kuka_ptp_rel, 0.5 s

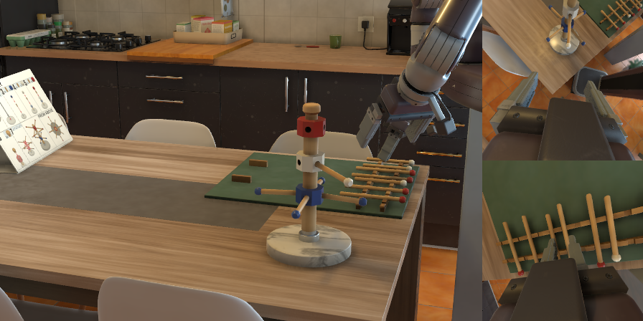R joints 100 56 38 90 -76 -26 15, 98 -515 837, 41 -11 -91, -61 -78 -17, 26. L joints 19 19 42 81 -135 -58 44, 453 179 1099, 5 -62 -79, -100 -8 0, 94. Torso joints 847. Base. Camera 1072 1366 1445, -26 -92 -29, -96 27 -1

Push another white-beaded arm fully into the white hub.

R: PTP_REL {A1 7.93, A2 9.17, A3 -8.68, A4 -9.20, A5 -11.49, A6 1.00, A7 0.45}
L: PTP_REL {A1 0.00, A2 0.05, A3 -0.01, A4 -0.04, A5 -0.01, A6 -0.01, A7 0.01}
